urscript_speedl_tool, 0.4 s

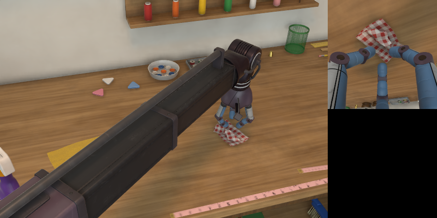R 204 719 890, 2 99 17, -81 -8 58, 27, tips 0 -22 147, 19 11 146, -19 11 146. Camera 1580, 0 60 80, 100 0 0

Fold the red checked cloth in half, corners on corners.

speedl(in_tool([0.001, 0.003, 0.004, 0.09, 0.09, 0.81]), a=5)
rq_move(251)
set_thumb([0.000, 0.028, -0.011])
set_index([-0.033, -0.018, -0.016])
set_middle([0.033, -0.018, -0.016])
